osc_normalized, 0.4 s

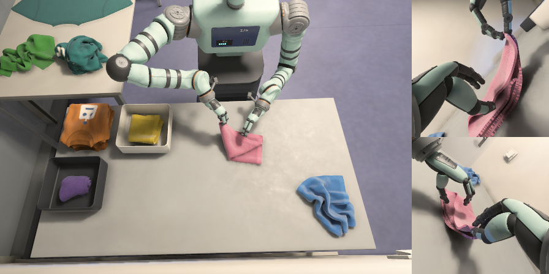R 415 -61 861, 20 15 -97, 78 57 24, 0, tips 14 35 103, 19 48 105, 3 47 104. L 447 43 813, 52 -32 -79, -68 41 -61, 39, tips 12 -14 104, 18 -65 105, 3 -65 105. Base. Camera 926 -114 1797, -42 -2 -91, 2 100 -3

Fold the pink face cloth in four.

[-0.001, -0.002, 0.000, 0.000, 0.000, 0.000, 1.00, 0.000, 0.000, 0.000, 0.000, 0.000, 0.000, 0.000, 0.000, 0.000, -0.004, -0.041, -0.019, -0.006, -0.004, 0.083, 0.01, 0.000, 0.000, 0.000, 0.000, 0.000, 0.000, 0.000, 0.000, 0.000, 0.000, 0.000, 0.000]
